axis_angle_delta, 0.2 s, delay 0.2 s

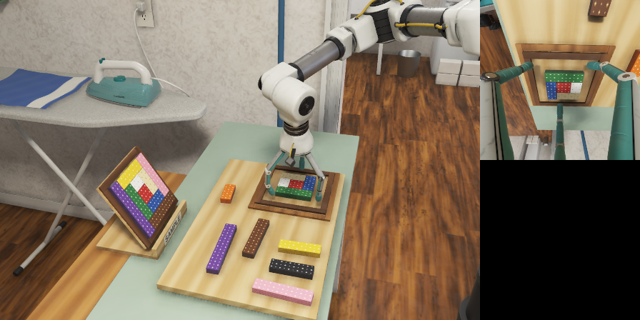R 416 -342 79, -4 -23 -97, 78 -62 11, 125, tips 0 -69 199, 60 35 199, -59 34 200. Base. Camera 421 666 801, 12 -83 -54, -99 -12 -4

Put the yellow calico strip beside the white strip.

position: -0.8 9.6 0.0; rotation: 0.03 0.05 1.00 1.5; gripper: 12.5; index: 0.0 0.0 0.0; middle: 0.0 0.0 0.0
base: 0.0 0.0 0.0
